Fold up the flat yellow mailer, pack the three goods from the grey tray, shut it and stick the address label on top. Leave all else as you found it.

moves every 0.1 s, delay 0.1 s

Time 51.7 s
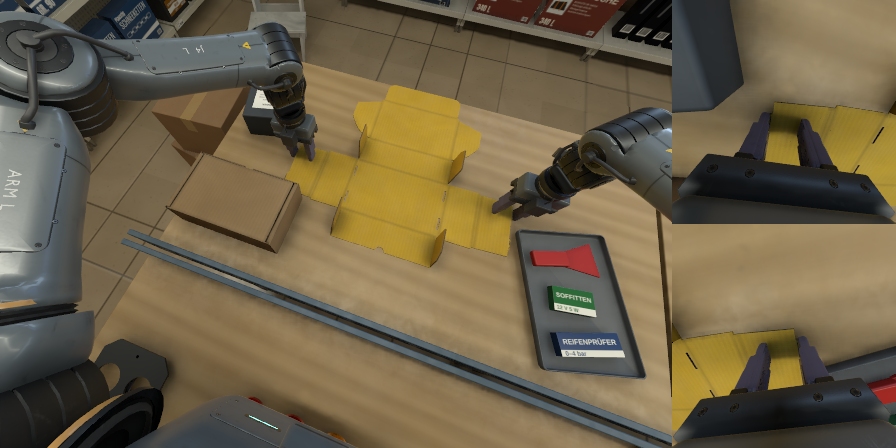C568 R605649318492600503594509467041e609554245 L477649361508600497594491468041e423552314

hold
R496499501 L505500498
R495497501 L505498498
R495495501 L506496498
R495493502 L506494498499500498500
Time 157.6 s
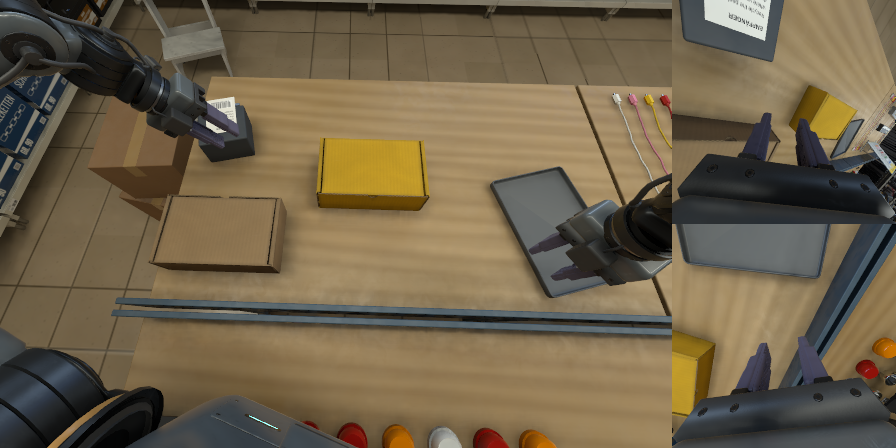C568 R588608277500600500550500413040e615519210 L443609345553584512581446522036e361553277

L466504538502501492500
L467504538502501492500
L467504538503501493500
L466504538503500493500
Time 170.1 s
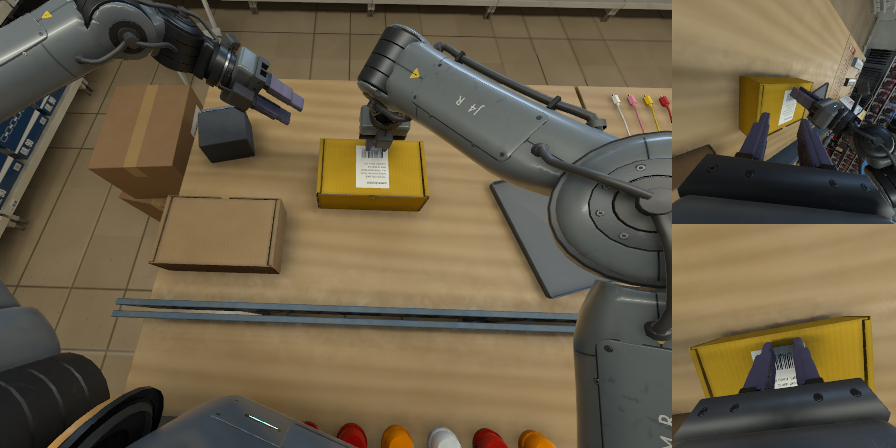C568 R524630353501597524600500496028e554542269 L479603353576564498564424497040e377556294

R502464497500500500512
R510456489
R520464479
R528478468
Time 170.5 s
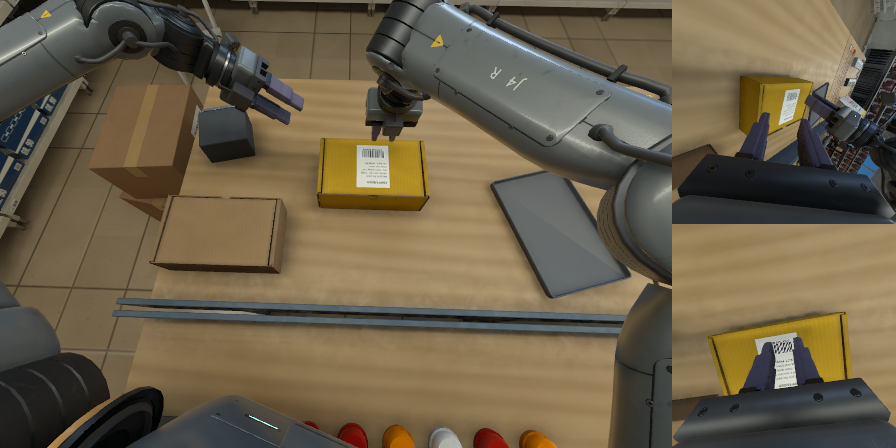C568 R527616349501597524600500496028e557535267 L479603353576564498564424497040e377556294

R533491462
R535497460
R535497460e545487472
R535498460e542488470
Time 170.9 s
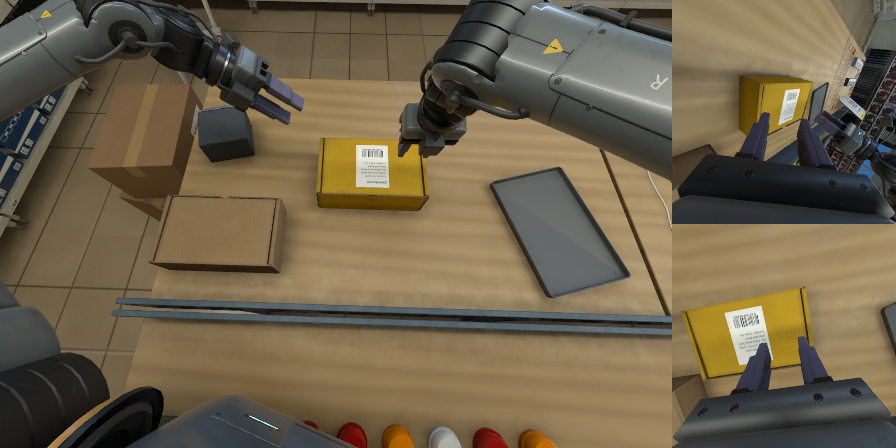C568 R541611333501597525600500496040e578526257 L479603353576564497564423497040e377556295

R535498460
R534497460
R532498463
R520499477
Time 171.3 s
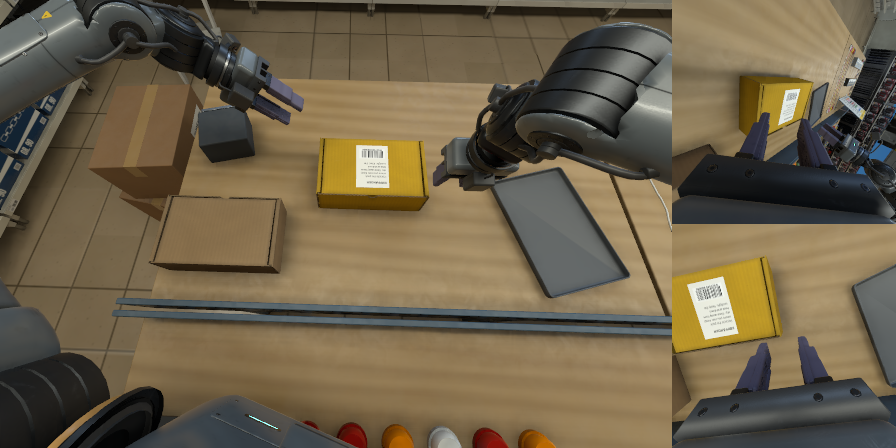C568 R556610316501597525600500497040e596522243 L479603353576564497564423497040e377556295

hold
hold
hold
hold
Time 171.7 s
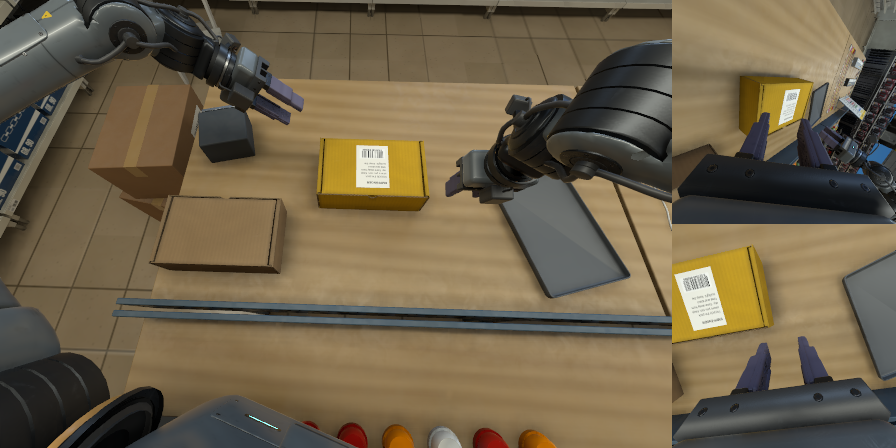C568 R559610312501597524600500497040e602522237 L479603353576564498564424497040e377556294

hold
hold
hold
hold
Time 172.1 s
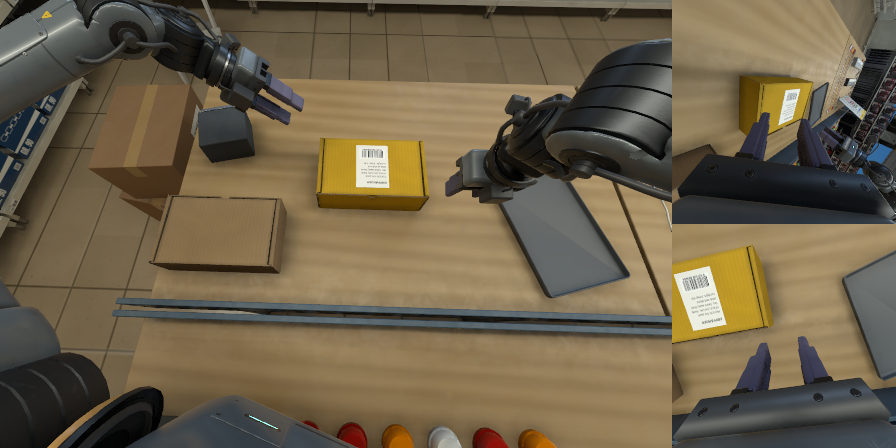C568 R559610312501597524600500496040e601522237 L479603353576564497564424497040e377556295

hold
hold
hold
hold
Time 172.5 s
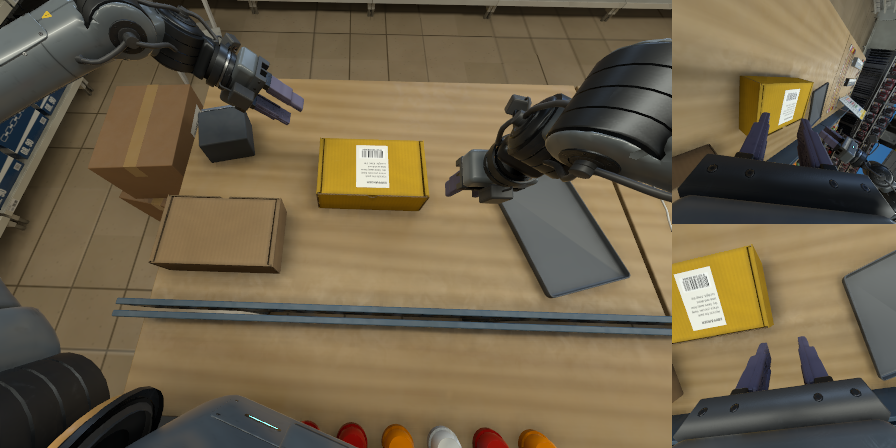C568 R559610312501597524600500496040e601522238 L479603353576564497564424497040e377556295

done
